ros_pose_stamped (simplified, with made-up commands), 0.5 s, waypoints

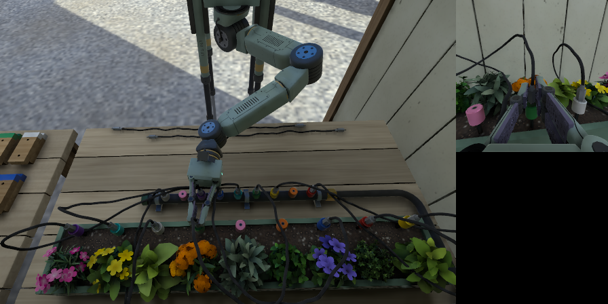R 947 -99 181, 99 -12 1, -12 -99 0, 12. Base. Camera 1123 -18 716, -56 -1 -83, 1 100 -2
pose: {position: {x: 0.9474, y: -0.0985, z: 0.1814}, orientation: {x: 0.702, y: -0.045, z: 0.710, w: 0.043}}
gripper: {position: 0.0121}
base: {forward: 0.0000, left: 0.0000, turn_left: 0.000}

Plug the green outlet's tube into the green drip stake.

pose: {position: {x: 0.9474, y: -0.0985, z: 0.1534}, orientation: {x: 0.706, y: -0.044, z: 0.706, w: 0.044}}
gripper: {position: 0.0000}
base: {forward: 0.0000, left: 0.0002, turn_left: 0.000}
